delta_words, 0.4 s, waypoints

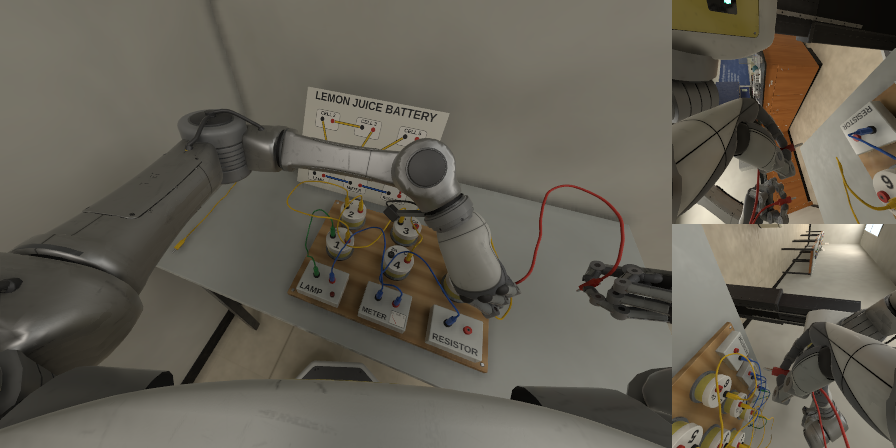R 417 388 158, -72 56 41, -49 0 -87, 0, tips 18 39 122, 20 61 123, 7 48 68, -11 47 60. L 253 376 143, 76 65 -5, 8 -1 100, 0, tips 18 -41 122, 19 -61 123, 7 -49 68, -11 -47 60. Base. Camera 617, 0 81 59, 100 0 0

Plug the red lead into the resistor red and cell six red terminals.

R right 0 tipaway 0t501513495i502489495m500500500r500499500 L right 39 down 86 near 18 cw 6 tipleft 1t499488495i502510495m500500500r500500500 B500500500
